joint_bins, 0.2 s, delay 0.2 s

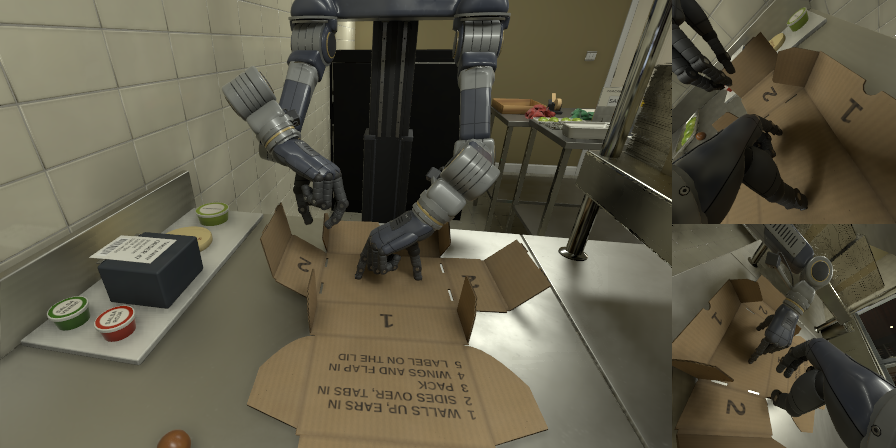R joints 11 46 -19 74 50 -92 -66, 575 -90 132, 19 4 -98, 15 99 7, 25, tips 15 27 124, 24 67 125, 6 67 126, -10 40 66, -21 39 59. L joints 0 41 -14 58 44 -83 -69, 556 34 14, 2 -1 -100, -16 99 -1, 68, tips 15 11 123, 16 -101 125, 6 -44 75, -10 -40 66, -22 -39 59. Torso joints 690. Base. Camera 1102 37 404, -87 -16 -46, -18 98 0

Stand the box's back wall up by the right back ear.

121 144 130 88 130 150 106 68 128 128 128 128 128 128 128 128 128 128 128 128 128 128 128 128 128 128 128 128 128 128 144 130 128 128 128 128 128 128 128 128 128 128 128 128 128 128 128 128 128 128
